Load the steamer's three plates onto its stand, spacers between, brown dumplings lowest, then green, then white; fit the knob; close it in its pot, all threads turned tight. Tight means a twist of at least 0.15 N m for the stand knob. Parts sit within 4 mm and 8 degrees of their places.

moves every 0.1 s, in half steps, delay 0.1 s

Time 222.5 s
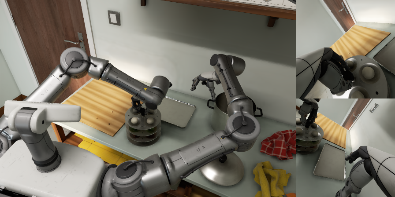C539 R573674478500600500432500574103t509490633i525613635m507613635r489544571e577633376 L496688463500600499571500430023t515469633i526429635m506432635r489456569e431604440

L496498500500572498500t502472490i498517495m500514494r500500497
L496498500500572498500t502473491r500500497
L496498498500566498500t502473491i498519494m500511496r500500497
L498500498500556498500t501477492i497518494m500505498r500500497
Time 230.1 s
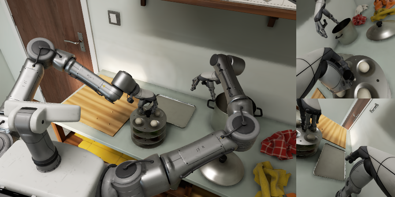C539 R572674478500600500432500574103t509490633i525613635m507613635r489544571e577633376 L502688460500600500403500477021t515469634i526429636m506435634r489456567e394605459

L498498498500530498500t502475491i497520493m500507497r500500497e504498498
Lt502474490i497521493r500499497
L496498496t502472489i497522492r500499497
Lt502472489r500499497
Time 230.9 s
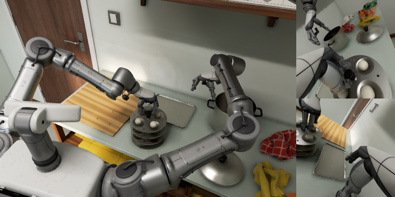C539 R573674478500600500432500574103t509490633i525613635m507613635r489544571e577633376 L503688460501600500401501489020t516468633i526429636m506436634r489454561e394605459

L496498498500512502500t501472489
L496498498500526502500t501472490m500505498
L496500498502544500500t501473490i496523492e493564532
L496500498502564500500t501471489i496525491m500505499
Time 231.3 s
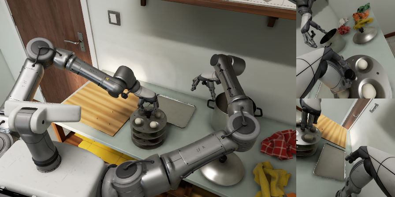C539 R573674478500600500432500574103t509490633i525613635m507613635r489544571e577633376 L503688460500600501400500507018t516467633i526428636m506438633r488454560e393610461

L494500497500574500500t501472489i496526491m500503499
L494500495498576500500t500478492i497524492m500504498
L496498496498558500500t499485495i496522493m500501499
L496498496500528500500t499484494i496522492m500502499
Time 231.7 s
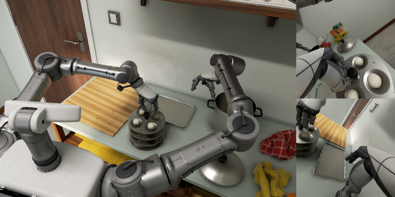C539 R573674478500600500432500574103t509490633i525613635m507613635r489544571e577633376 L503688460501600500416501554000t518453629i525442633m506443631r488454560e395629468

Lt500490497i499507498m500502500
L496498498t500488496i499506499m500503500
Lt498512505i501493503m500493505r501503511
Lt498510505i501497502m500496504
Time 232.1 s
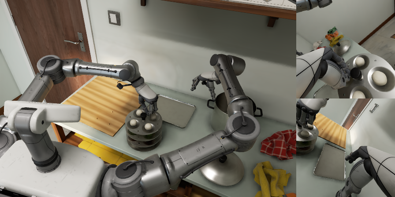C539 R572674478500600500432500574103t509490633i525613635m507613635r489544571e577633376 L502688460501600500418500557000t519451630i525442634m507444632r488454560e396630468

Lt499505504i501501501m500500503
Lt500498501
Lt500501500i500499500m500498500
Lt499506500i500493500m500492500
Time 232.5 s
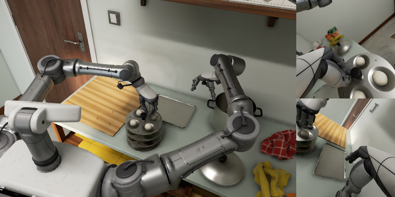C539 R572674478500600500432500574103t509490633i525613635m507613635r489544571e577633376 L502688460500600500417500556000t517458634i526442635m507442635r489457571e396630468

Lt498510500i500489500m500489500
Lt498511500i500489500m500489500
Lt498511500i500489500m500489500
Lt498511500i500489500m500489500
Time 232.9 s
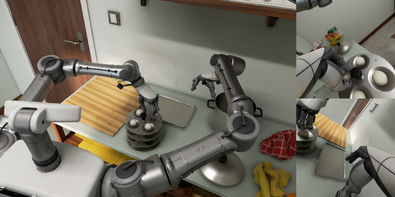C539 R573674478500600500432500574103t509490633i525613635m507613635r489544571e577633376 L502688460500600500417500556027t515471634i526428635m507428635r489457571e396630468

Lt499509500i500490500m500490500
Lm500494500
hold
hold
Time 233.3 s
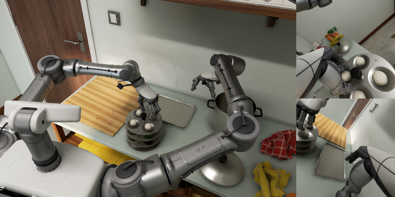C539 R572674478500600500432500574103t509490633i525613635m507613635r489544571e577633376 L502688460501600500417500556045t514479634i526418635m507418635r489457571e396630468

hold
L496488498
L496476498
L496466498
L498462498
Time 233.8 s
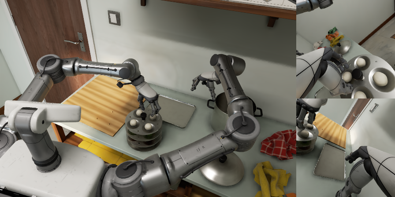C539 R572674478500600500432500574103t509490633i525613635m507613635r489544571e577633376 L502684460500600500417500556045t514480634i526418635m507418635r489457571e396628467

L498470498
hold
hold
hold
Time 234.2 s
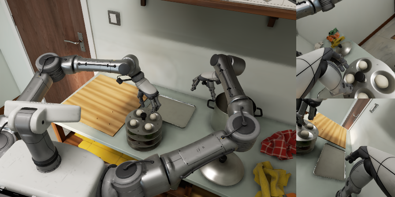C539 R573674478500600500432500574103t509490633i525613635m507613635r489544571e577633376 L502680460501600500417500556045t514480634i526418635m507418635r489457571e396627467

hold
R475498492t500501500i500499500m500499500 L490496519500498500500
R449498483500502500500t501504501i500495501m500495500 L484492545500496500500
R424496477500504500500t501508501i500492501m500492500 L476488570500492500500e492508503
R404496473500504500500t502510501i501491500m500490500 L470486588500490500500e494508503
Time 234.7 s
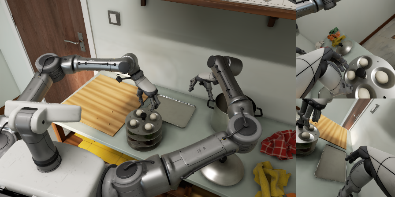C539 R566674476500600500433500574101t509492633i525609635m507610635r489544571e578632372 L501680466500600500416500555045t514480634i526418635m507418635r489457571e394628468

R394498471500504500500i501490500m500489500 L465484599500490500500e498512504
R390500470500506500500t501504499i500490500m500489500 L465486603500490500500e506514503
R390498470500506502500t501503499i500490500m500489500 L467486603502490500500e512512499
R390496468500504502500t501506499i500489499m500489500 L467486601502488500500e522512500
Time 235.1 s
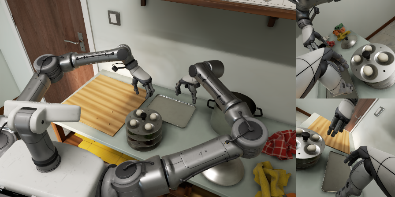C539 R543674470501600500436501577078t511502634i526596636m507596635r489544571e579629366 L494677488500600499412501548045t514480634i526418635m507418635r489457571e393630468

R392498468500504502500t501509500i500490500m500489500 L467486597502488500500e530508497
R390500470500506502500t502510500i500495500m500495500 L470486590502490500500e545506494
R390506468t502510500i500495500m500495500 L476488570502494500500
R393512466500504500500t500499500i500499500m500499500 L484492545502496500500
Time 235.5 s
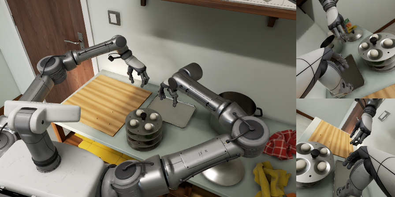C539 R521674464501600500439501579057t512512634i526585636m507585635r489544571e578627368 L487674508501600499409501541045t514480634i526418635m507418635r489457571e399631467

R401522465500504500500t500503500i500496500m500496500r500500499 L492496521
R411528464500504502500t500501500i500499500m500499500r500500501 L496496504502498502500
R432528472t501505500i500498500m500499500r500500501
R456522480500502502500t501505500r500500501
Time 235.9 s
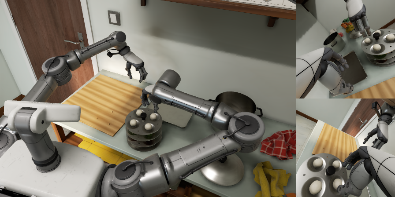C539 R501679457501600500442501581051t513515634i526582635m507582635r489543571e577629373 L486674513500600500408500540045t514480634i526418635m507418635r489457571e402631466

R477512490t500503500i500498500m500498500r500500499
Rt500507499i500496499m500496499r500500497
Rt500501500i500499500m501500500r500500499
Ri500501500m500502500r500500501
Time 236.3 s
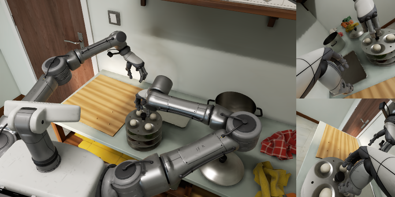C539 R497682455500600500442500582042t514521634i526579635m507579635r489544570e577630374 L486674513500600500408500540045t514480634i526418635m507418635r489457571e402631466

hold
Rm500501500
Ri500501500e498496504
L494498495
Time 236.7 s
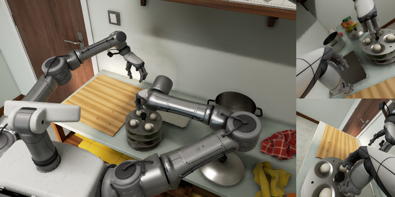C539 R497682455500600500442500582045t514520634i526581635m507582635r489544572e577630374 L486674513500600500408500540045t514480634i526418635m507418635r489457571e402631466

hold
hold
hold
R496512498
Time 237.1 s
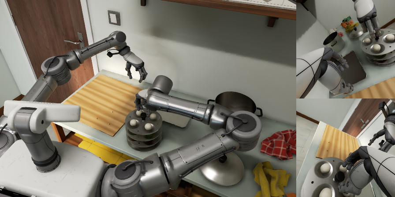C539 R497682455500600500442500582046t513520634i526582635m507582635r489544572e577629374 L486674513500600500408500540045t514480634i526418635m507418635r489457571e401631467

R494526497
R494534497
R496532498
R498524498
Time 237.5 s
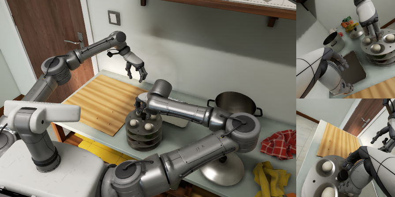C539 R497687455500600500442500582046t513520634i526582635m507582635r489544572e577632375 L486674513500600500408500540045t514480634i526418635m507418635r489457571e401631467

R498516498
hold
R496502498
hold
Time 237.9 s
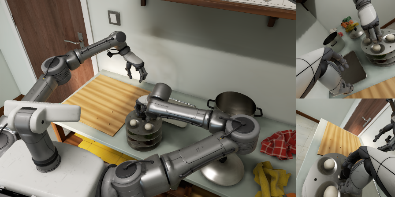C539 R497691455500600500442500582046t513520634i526582635m507582635r489544572e577635375 L486674513500600500408500540045t514480634i526418635m507418635r489457571e401631467

hold
Rt500502500i500499500m500499500
Rt501505500i500496500m500495500
hold
Rt501505500i500495500m500495500
Rt501504500i500496500m500496500
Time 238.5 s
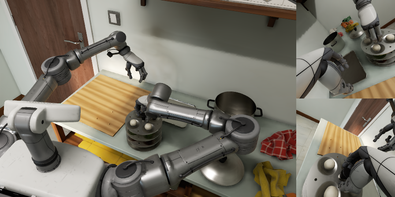C539 R497691455500600500442500582038t514524634i526578635m507578635r489544572e577635375 L486674513500600500408500540045t514480634i526418635m507418635r489457571e401631467

Rt501504500i500496500m500496500
Rt501504500i500496500m500496500
Rt501504500i500496500m500496500
Rt501504500i500496500m500496500
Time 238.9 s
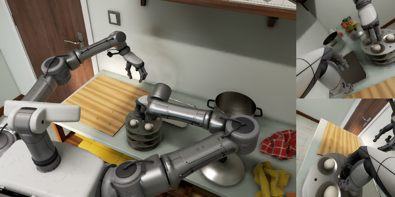C539 R497691455500600500442500582028t515529634i526573635m507573635r489544572e577635375 L486674513500600500408500540045t514480634i526418635m507418635r489457571e401631467

Rt501504500i500496500m500496500
Rt500499500i500496500m500495500
Ri500496500m500495500
Ri500495500m500495500
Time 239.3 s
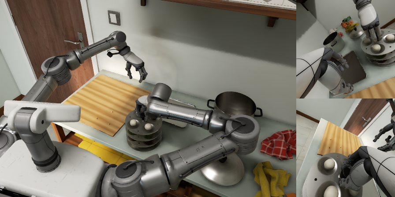C539 R497691455500600500442500582021t515531634i526569635m507568635r489544572e577635375 L486674513500600500408500540045t514480634i526418635m507418635r489457571e401631467

Ri500495500m500495500
Rt500504499i500499499m500499499
Rt501512497i499496498m499496497r500500498
Rt502520495i498492497m499493496r500500497
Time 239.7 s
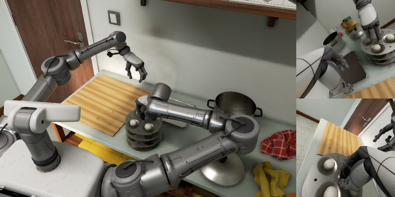C539 R497691455500600500442500582019t515530634i526566635m507564635r489544572e577635375 L486674513500600500408500540045t514480634i526418635m507418635r489457571e401631467

R498496498t502521494i498490497m499491496r500500497
R498494500t501519494m500490496r500500497
R498486500t501518494i498490496r500500497
R498474500t501518494r500500497
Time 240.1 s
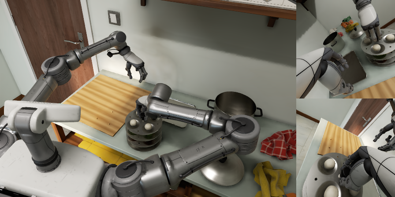C539 R497691455500600499442501582015t516533634i526565635m507564635r489544567e577635375 L486674513500600500408500540045t514480634i526418635m507418635r489457571e401631467

R504452500t501518494i498490497r500500497
R512430499t501518494r500501497
R520398500t500518494r500501497
R526384502t500518494r500501497e492448481
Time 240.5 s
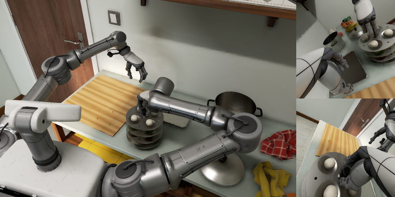C539 R499682455500600499442500582015t516533634i525565635m507564635r489544564e577631373 L486674513500600500408500540045t514480634i526418635m507418635r489457571e401631467

R530380505t502520494e492450481
R532384505t502519494m499491496r500501498e491460487
R541388508500502498500t502519494e491464489
R553398509500506498500t502519494r500502499
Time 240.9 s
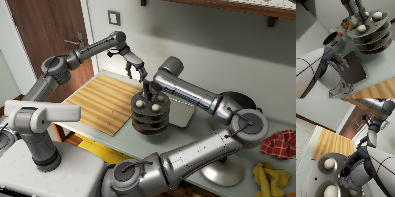C539 R508656457500600500442500582015t516533634i525566635m506564635r489546561e576619367 L486674513500600500408500540045t514480634i526418635m507418635r489457571e401631467

R571416510500510500500t502519494
R587438514500514500500t502519493 L496498496
R601462517500518498500t501519493
R605480517500520498500t501519493
